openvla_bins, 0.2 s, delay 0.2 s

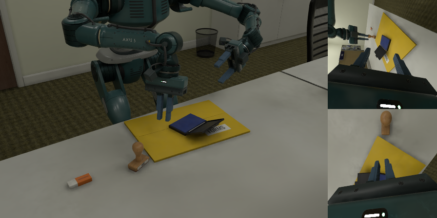R 0 20 949, -7 95 30, -94 -17 30, 15. L 201 -131 1168, -65 67 -36, 30 66 69, 66. Camera 584, 0 -87 -49

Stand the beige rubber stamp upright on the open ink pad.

109 139 107 128 134 131 144 128 128 128 128 128 128 154
